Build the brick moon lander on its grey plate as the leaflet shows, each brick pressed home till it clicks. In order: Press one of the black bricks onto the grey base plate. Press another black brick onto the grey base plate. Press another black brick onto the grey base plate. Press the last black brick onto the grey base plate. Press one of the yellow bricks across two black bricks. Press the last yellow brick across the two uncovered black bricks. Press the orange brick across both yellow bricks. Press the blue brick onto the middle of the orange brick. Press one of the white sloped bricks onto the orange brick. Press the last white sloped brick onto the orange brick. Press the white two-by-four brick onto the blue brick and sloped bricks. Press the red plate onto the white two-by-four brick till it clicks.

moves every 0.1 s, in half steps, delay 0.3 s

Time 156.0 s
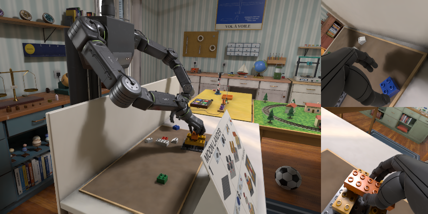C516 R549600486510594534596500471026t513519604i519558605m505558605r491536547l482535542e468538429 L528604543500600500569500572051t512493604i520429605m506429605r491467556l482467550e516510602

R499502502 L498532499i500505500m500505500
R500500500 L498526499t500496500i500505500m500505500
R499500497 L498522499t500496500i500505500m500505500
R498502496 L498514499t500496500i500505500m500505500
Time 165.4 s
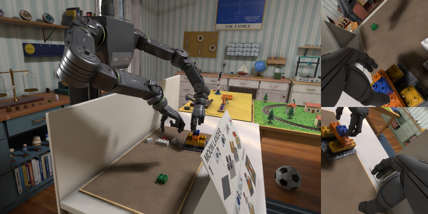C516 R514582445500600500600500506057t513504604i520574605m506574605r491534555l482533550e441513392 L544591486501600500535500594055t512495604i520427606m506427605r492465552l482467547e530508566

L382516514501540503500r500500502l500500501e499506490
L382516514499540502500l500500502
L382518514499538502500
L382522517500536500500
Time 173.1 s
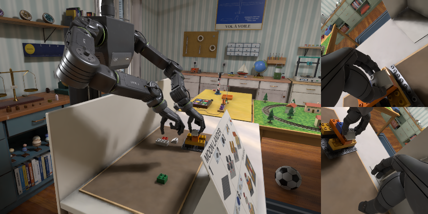C516 R514583445500600500600500506057t513504604i520574605m506574605r491534555l482533550e441513392 L547595478500600500404500529026t513481604i520443605m505443605r491464547l482465543e520528558

L498512503
L498510503
hold
L500502504
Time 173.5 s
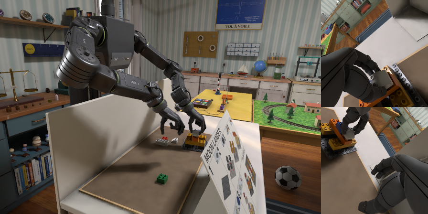C516 R514583445500600500600500506057t513504604i520574605m506574605r491534555l482533550e441513392 L548596479500600500404500528026t513481604i520443605m505443605r491464547l482465543e520529558

L501500503
L502500501
L499500497
L497500498
L494500501
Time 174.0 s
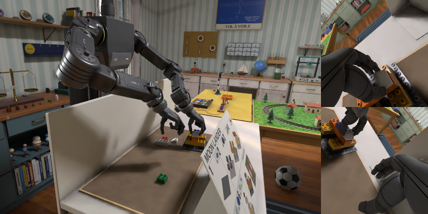C516 R514583445500600500600500506057t513504604i520574605m506574605r491534555l482533550e441513392 L548597479500600500404500528026t513481604i520443605m505443605r491464547l482465543e520529558

L495502504
L497506505
L500510504
L501514503
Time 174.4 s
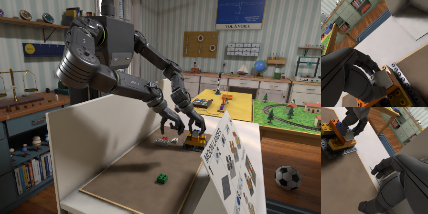C516 R514583445500600500600500506057t513504604i520574605m506574605r491534555l482533550e441513392 L547597479500600500404500528026t513481604i520443605m505443605r491464547l482465543e519530558

L501516503
R499500502 L501518503
L500518504t504472491
hold
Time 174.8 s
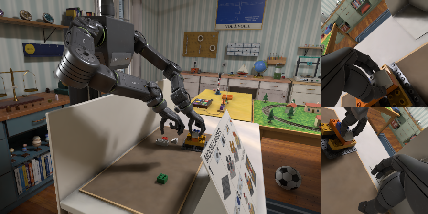C516 R514583445500600500600500506057t513504604i520574605m506574605r491534555l482533550e441513392 L548598479500600500404500529026t513481604i520443605m505443605r491464547l482465543e519530558

Lt503471490
L498518503
hold
hold
